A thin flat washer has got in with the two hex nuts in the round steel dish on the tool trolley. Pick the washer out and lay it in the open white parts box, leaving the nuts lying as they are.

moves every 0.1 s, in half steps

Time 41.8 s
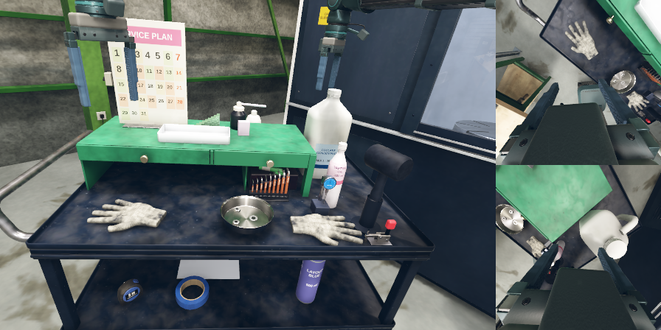C526 R568536470500600500566500575080e577473446 L436536376499600500566500575080e457473360

R502496498500500500460 L502496498
R491496485500504500500 L501496492
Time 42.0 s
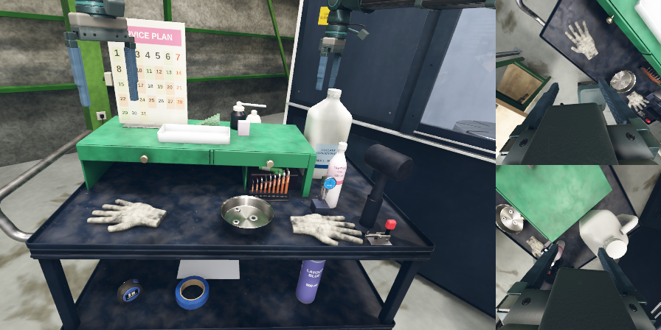C526 R568536470500600500566500575080e577473446 L436536376499600500566500575080e457473360

R475496462500512500500 L502496480
R455496438500518500500 L503496468
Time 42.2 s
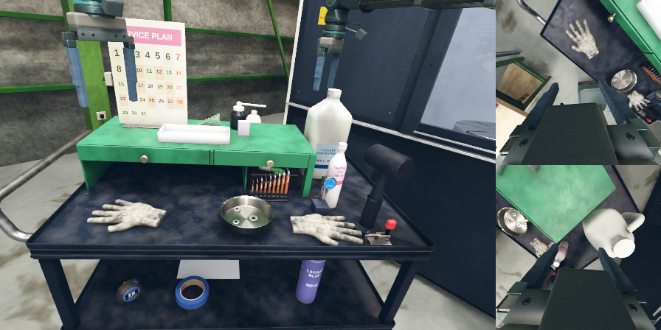C526 R565536467500600500569500573080e575473443 L437536375499600500566500575080e457473358

R441496419500524500500 L502496458
R434496409500528500500 L504496453
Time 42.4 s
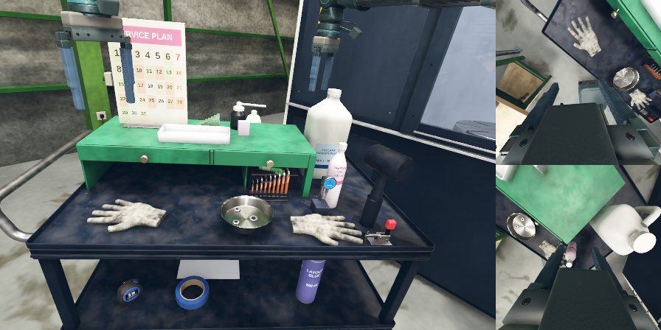C526 R557536456501600500576499564047e570473436 L437536369499600500566500575080e457473355

R434496407500528500500 L504496453
R434496409500528502500 L504496453
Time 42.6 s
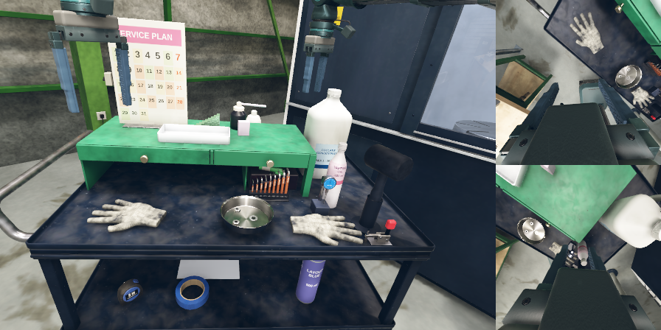C526 R550536447501600500583499556040e565473427 L437536365499600500566500575080e458473350

R434496409500528502500 L504496455
R434496409500528500500 L504496453
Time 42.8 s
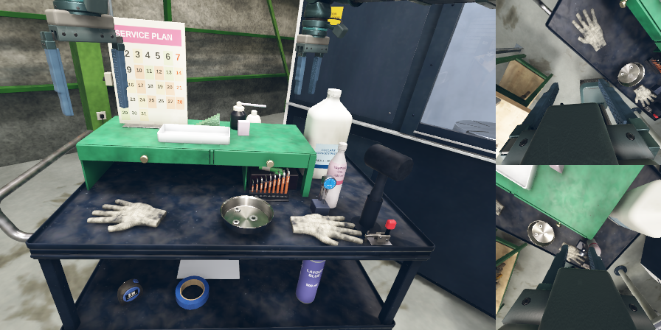C526 R543536437500600501588499547040e559473418 L438536360499600500566500575080e459473346

R434496409498528500500 L504496453
R434496409498528500500 L504496453
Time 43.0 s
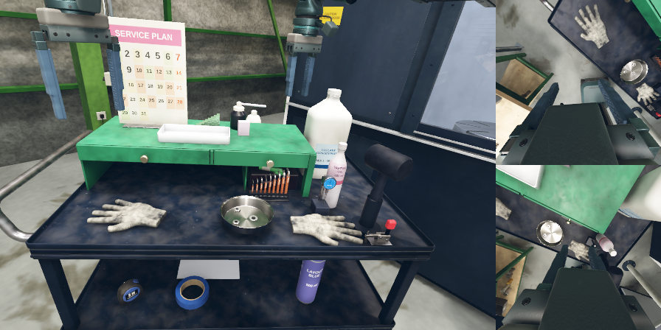C526 R536536428501600500593499538040e553473410 L438536355499600500566500575080e459473342

R434496409500528502500 L504496455
R434496409500528502500 L504496453
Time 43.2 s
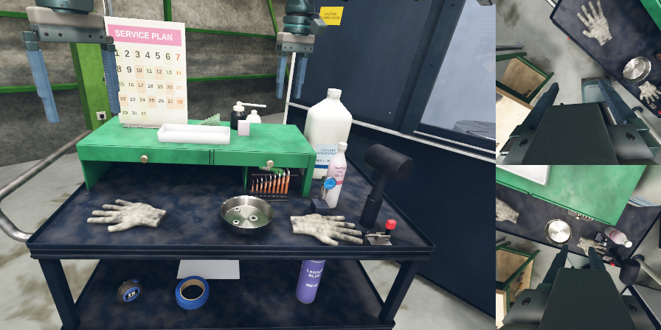C526 R528536418501600501596499528040e548473402 L438536350499600500566500575080e460473337

R434496409500528502500 L504496453
R441496419498526500500 L505496459
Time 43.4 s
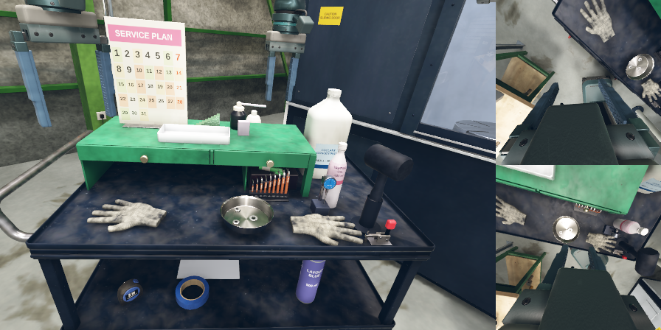C526 R523536411500600501598499521040e542473394 L438536347499600500566500575080e460473333

R450496432498522500500 L503496466
R462498449498516500500 L504496476
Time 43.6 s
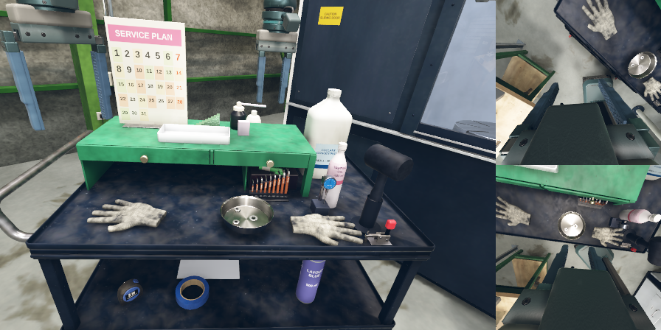C526 R516536402501600500599499511040e537473388 L439536342499600500566500575080e461473330

R475498464500510502500 L504496482
R488496481500506502500 L503496490
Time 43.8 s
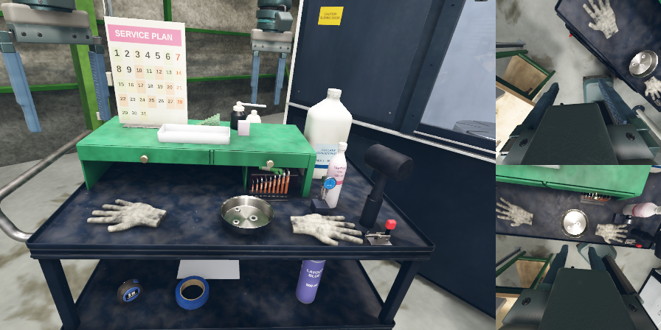C526 R514536399500600501600500508040e535473385 L439536341499600500566500575080e461473328

hold
R502496498
hold
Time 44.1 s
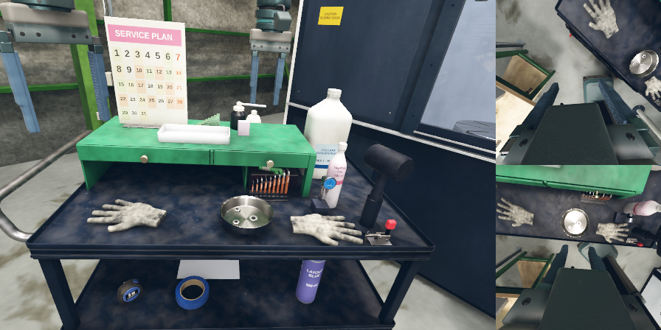C526 R513536399500600500600500507040e534473384 L439536341499600500566500575080e461473328

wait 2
L504496498
hold
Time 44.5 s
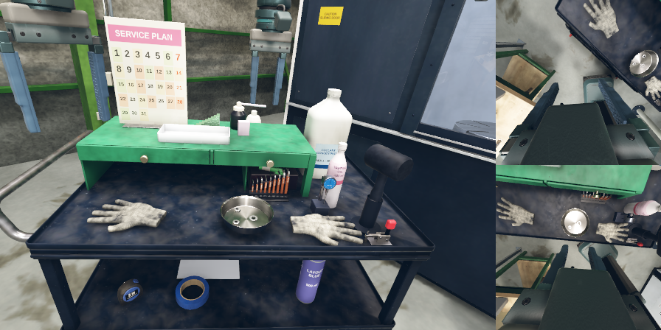C526 R513536399500600500600500507040e534473384 L439536341499600500566500575080e461473328

L504496498
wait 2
R502498500
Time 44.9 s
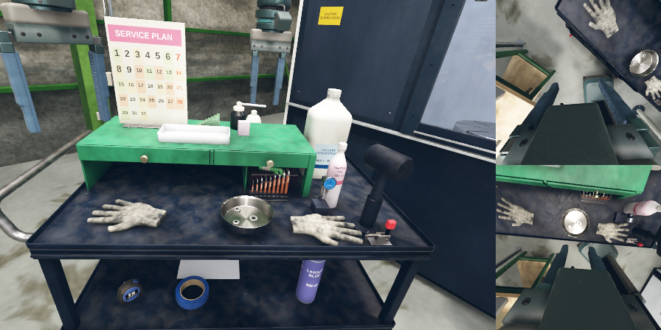C526 R513536399500600500600500507040e534473384 L439536341499600500566500575080e462473328

R502502500 L502502500
R502510498e498512502 L502510500e500512500
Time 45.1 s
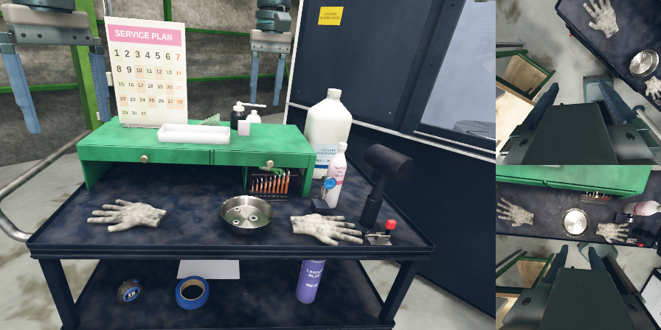C526 R513537399500600500600500507040e534474384 L439537341499600500566500575080e462474328

R502520498e498522500 L502518500e500522500
R502528498e498530500 L502526498e500530500
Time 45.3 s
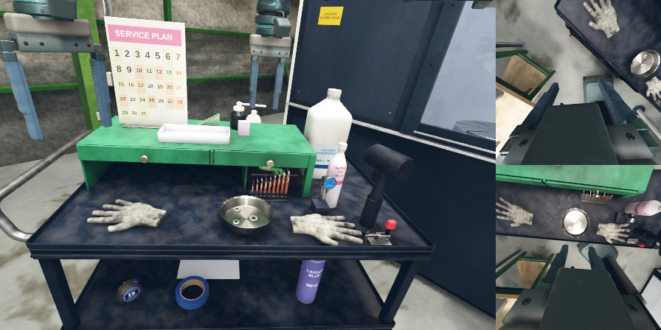C526 R513539399500600500600500507040e534476384 L439539341499600500566500575080e461476328

R502536500e498538502 L502536498e500538498
R502544500e498544502 L502544498e500544500
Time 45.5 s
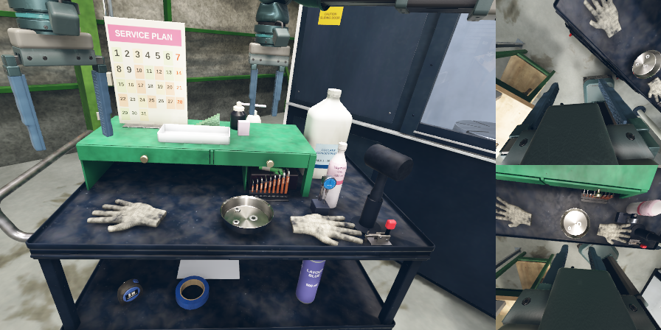C526 R513544399500600500600500507040e534480384 L439544340499600500566500575080e461480328

R502550500e498546502 L504550500e500546500
R502554498e498546500 L504554500e500546500
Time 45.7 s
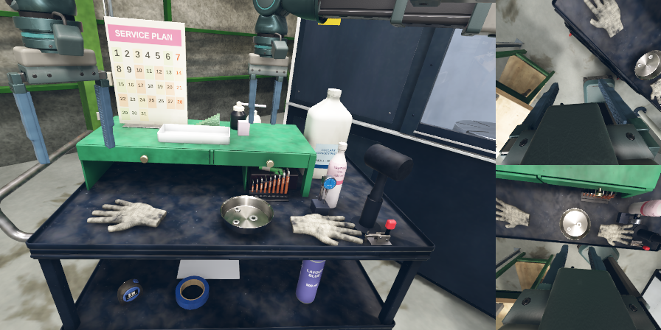C526 R513549399500600500600500507040e534485384 L439549341499600500566500575080e462485328

R502554498e498546500 L502554500e500546500
R502554500e498544502 L502554498e498544500
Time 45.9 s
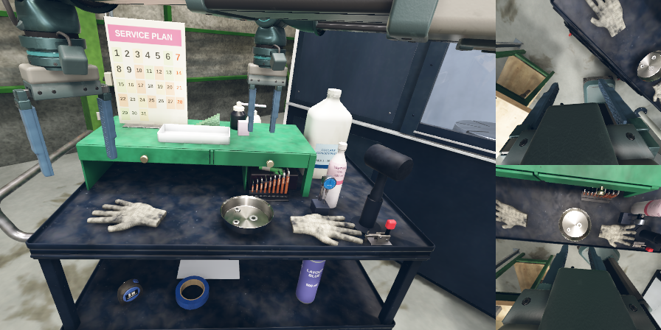C526 R513553399500600500600500507040e534490384 L439553341499600500566500575080e462490328

R502556500e498544502 L502556498e500544500
R502556500e498544502 L502556500e500544500
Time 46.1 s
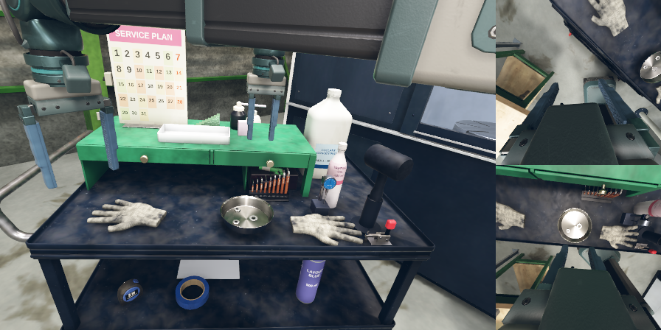C526 R513558399500600500600500507040e534495384 L439558340499600500566500575080e462495327

R502556498e500544500 L502554500e498544500
R502556498e500544500 L502554500e500544500
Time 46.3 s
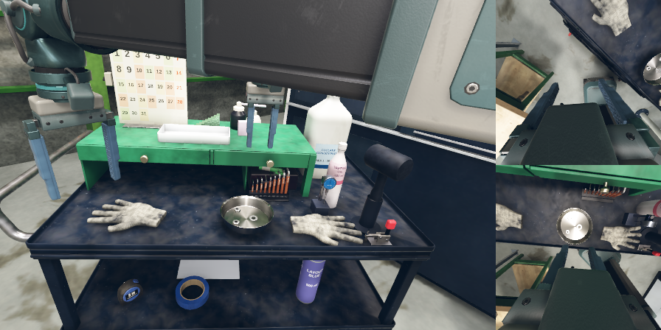C526 R513564399500600500600500507040e534500384 L439564341499600500566500575080e462500328

R504556498e500544500 L502554498e500544500
R504556500e500544502 L502554498e500544500
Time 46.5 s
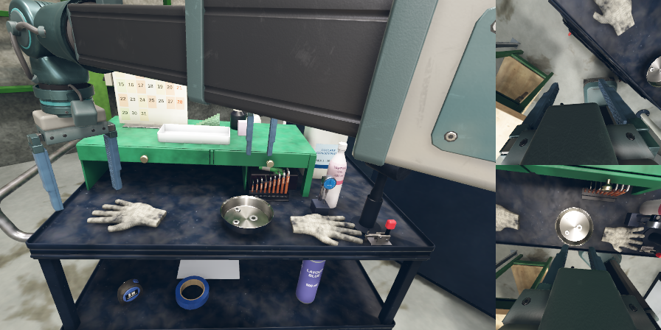C526 R513569398500600500600500507040e534505384 L439569340499600500566500575080e462505328

R502556500e498544502 L502554498e500544500
R500556500e498544502 L502556500e500544500
